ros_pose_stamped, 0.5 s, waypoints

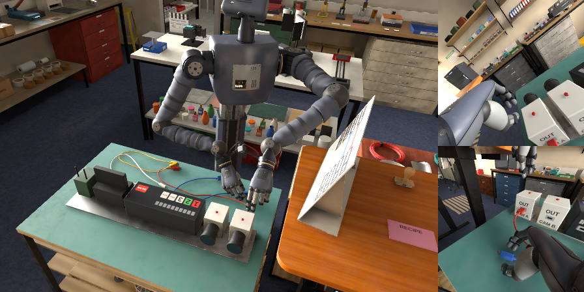R 419 -49 19, 15 53 -84, 97 -22 3, 36, tips 15 21 124, 23 72 126, 6 72 125, -10 40 66, -21 39 60. L 628 -78 171, 31 -16 -94, -83 43 -35, 15, tips 15 -32 124, 23 -62 126, 6 -62 125, -9 -40 66, -21 -39 60. Base. Camera 1315 -339 979, -78 15 -60, 16 99 4
right_pose: {position: {x: 0.4185, y: -0.0489, z: 0.0191}, orientation: {x: -0.746, y: -0.602, z: -0.233, w: 0.165}}
right_gripper: {position: 0.0359}
right_thumb: {thumb_x: 0.0149, thumb_y: 0.0212, thumb_z: 0.1243}
right_index: {index_x: 0.0232, index_y: 0.0724, index_z: 0.1256}
right_middle: {middle_x: 0.0063, middle_y: 0.0720, middle_z: 0.1253}
right_ring: {ring_x: -0.0097, ring_y: 0.0399, ring_z: 0.0661}
right_little: {little_x: -0.0212, little_y: 0.0389, little_z: 0.0596}
left_pose: {position: {x: 0.6280, y: -0.0780, z: 0.1713}, orientation: {x: -0.511, y: 0.841, z: -0.152, w: 0.089}}
left_gripper: {position: 0.0154}
left_thumb: {thumb_x: 0.0151, thumb_y: -0.0316, thumb_z: 0.1240}
left_index: {index_x: 0.0234, index_y: -0.0618, index_z: 0.1256}
left_middle: {middle_x: 0.0061, middle_y: -0.0622, middle_z: 0.1252}
left_ring: {ring_x: -0.0095, ring_y: -0.0401, ring_z: 0.0660}
left_little: {little_x: -0.0213, little_y: -0.0389, little_z: 0.0596}
base: {forward: 0.0000, left: 0.0000, turn_left: 0.000}

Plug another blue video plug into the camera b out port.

right_pose: {position: {x: 0.4185, y: -0.0495, z: 0.0192}, orientation: {x: -0.747, y: -0.602, z: -0.232, w: 0.164}}
right_gripper: {position: 0.0257}
right_thumb: {thumb_x: 0.0149, thumb_y: 0.0262, thumb_z: 0.1243}
right_index: {index_x: 0.0232, index_y: 0.0664, index_z: 0.1256}
right_middle: {middle_x: 0.0063, middle_y: 0.0670, middle_z: 0.1253}
right_ring: {ring_x: -0.0098, ring_y: 0.0398, ring_z: 0.0660}
right_little: {little_x: -0.0209, little_y: 0.0388, little_z: 0.0597}
left_pose: {position: {x: 0.6265, y: -0.0773, z: 0.1523}, orientation: {x: -0.511, y: 0.841, z: -0.152, w: 0.089}}
left_gripper: {position: 0.0159}
left_thumb: {thumb_x: 0.0153, thumb_y: -0.0315, thumb_z: 0.1240}
left_index: {index_x: 0.0234, index_y: -0.0620, index_z: 0.1256}
left_middle: {middle_x: 0.0061, middle_y: -0.0623, middle_z: 0.1253}
left_ring: {ring_x: -0.0095, ring_y: -0.0401, ring_z: 0.0661}
left_little: {little_x: -0.0210, little_y: -0.0389, little_z: 0.0600}
